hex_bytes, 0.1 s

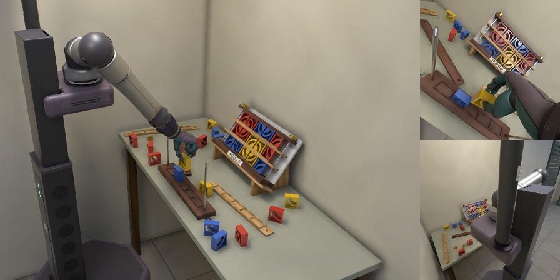R -67 810 1450, 3 100 3, 82 -4 57, 17, tips 14 30 124, 23 62 125, 6 63 125, -10 43 55, -22 42 51. Base. Camera 960, 2 45 89, 100 -4 0

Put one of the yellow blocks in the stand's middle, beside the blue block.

7F37F081880480884AF90800800800800800800800800800800800800800800800800800800
